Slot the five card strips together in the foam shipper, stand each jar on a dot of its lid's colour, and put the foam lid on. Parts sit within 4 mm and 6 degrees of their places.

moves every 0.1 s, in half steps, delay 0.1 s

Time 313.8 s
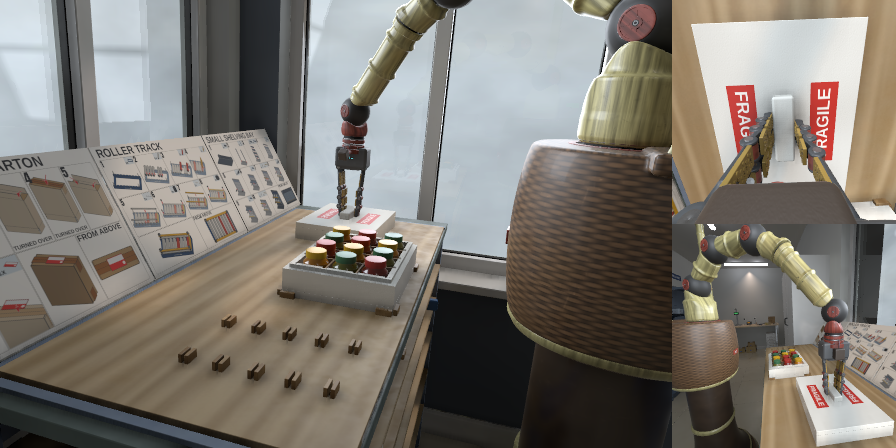C514 R516573595500600500595500468029e564431536

hold
R502494498
hold
hold
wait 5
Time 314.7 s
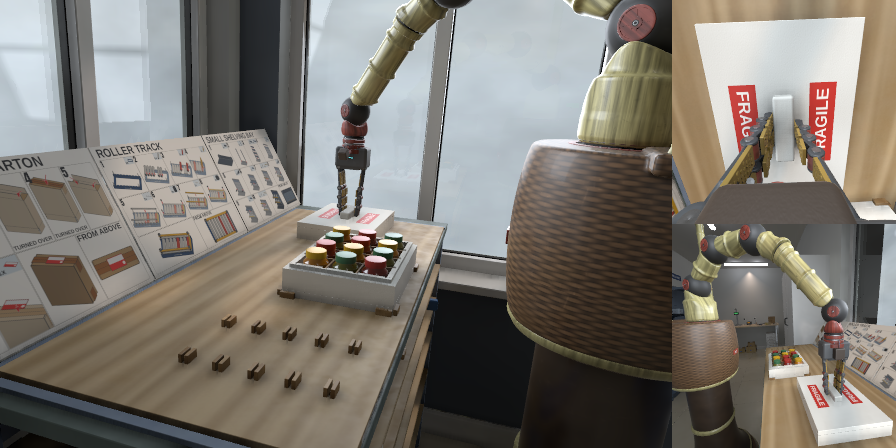C514 R516573595500600500595500468028e564431536

hold
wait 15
R501478496
R501460496
R500440498
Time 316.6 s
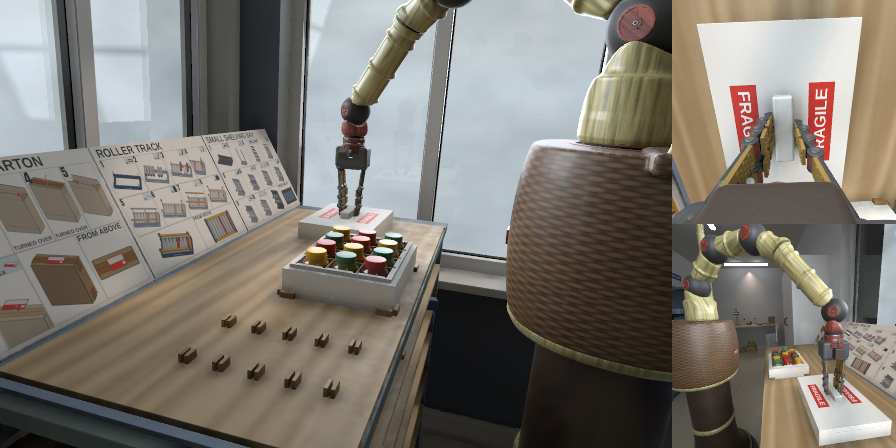C514 R516572594500600499595499468028e565430536

R502434498
R502430498
R502432498
R500436498
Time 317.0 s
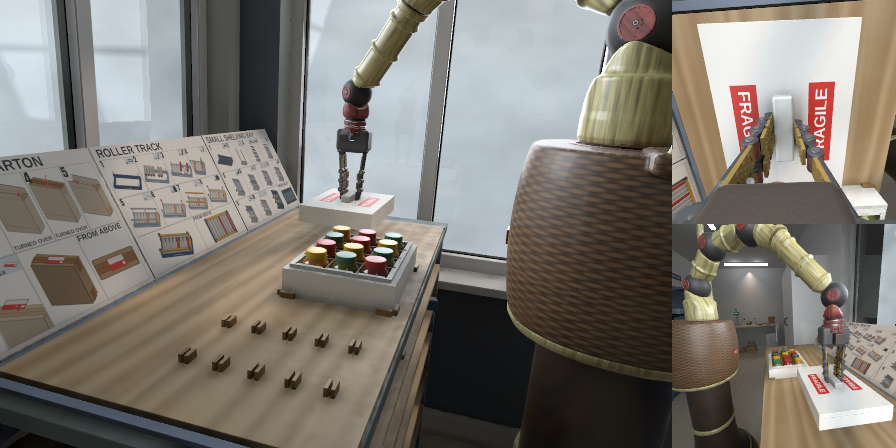C514 R516559595500600500595500468028e567421533

R499444496
R500456488
R503468475500500500500
R503480459
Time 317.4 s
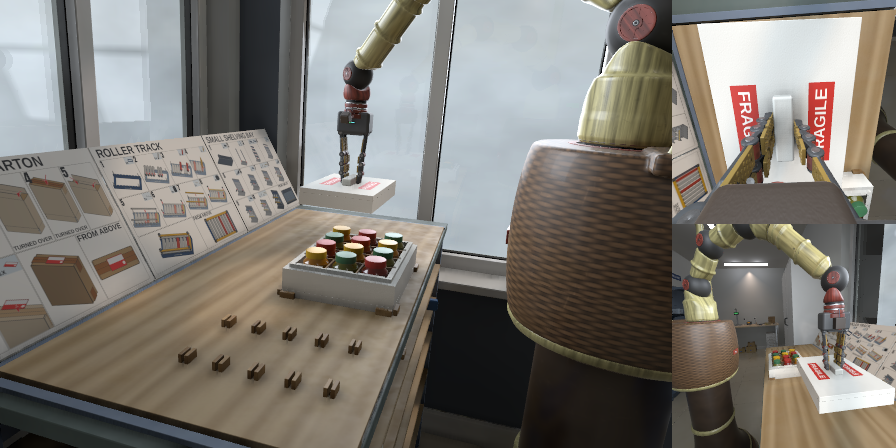C514 R516548594500600500595500468028e569413530

R501488445
R500494429
R501496417
R502496411
